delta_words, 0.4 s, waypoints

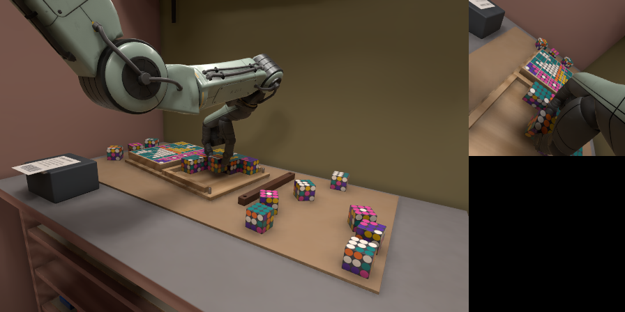R -37 226 751, -1 100 1, -74 -1 67, 20, tips 19 29 148, 20 83 150, 8 54 76, -13 51 68. Base. Camera 296, 1 28 96, 100 -4 0

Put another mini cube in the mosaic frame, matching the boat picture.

R right 2 down 12 away 3 tipaway 0 open 2t500499500i500501500m500500500r500499500 B500500500
